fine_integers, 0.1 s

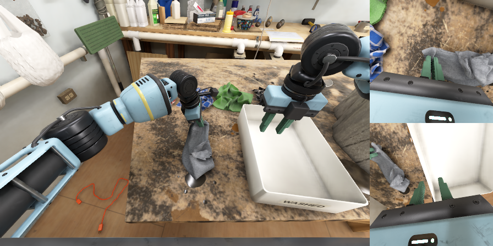R 444 -247 183, 0 1 -100, -17 -99 -1, 34. L 582 -67 54, 5 -35 -93, -99 10 -9, 5. Base. Head 0 47. Camera 184 0 483, 68 0 -73, 0 -100 0
44388,-24675,18290,-31245,2659,5,3429,58245,-6749,5433,19316,-21751,4480,523,0,0,0,-6,8208

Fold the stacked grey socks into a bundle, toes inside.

44391,-24673,18261,-31249,2659,10,3429,57056,-6551,7126,19751,-21941,5275,346,-5,3,-2,-5,8233
